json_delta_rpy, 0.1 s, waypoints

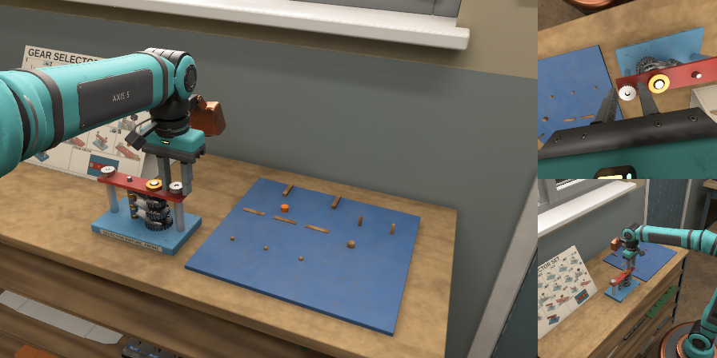R 544 -93 130, 0 0 -100, 29 96 0, 35. Base. Camera -205 -328 619, 85 6 -52, 9 -100 3

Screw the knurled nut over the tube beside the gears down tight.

{"arm": {"position": {"x": 0.0, "y": 0.2, "z": 0.4}, "rotation": {"roll": -0.1, "pitch": -0.4, "yaw": 56.2}}, "base": {"forward": 0.7, "left": 0.1, "turn_left": 0.0}}
